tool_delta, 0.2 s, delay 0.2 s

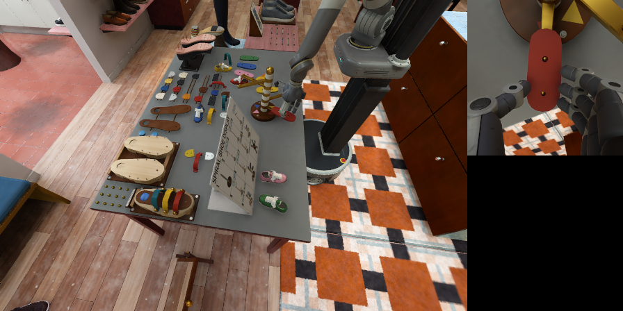R 283 769 790, -1 100 0, 61 1 79, 44, tips 0 -35 176, 30 32 178, 0 33 178, -30 33 178. Base. Camera 858, -1 84 55, 100 1 0

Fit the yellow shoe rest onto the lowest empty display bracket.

R500500471500500500501t500500500i500501500m500500500r500500500 B500500500
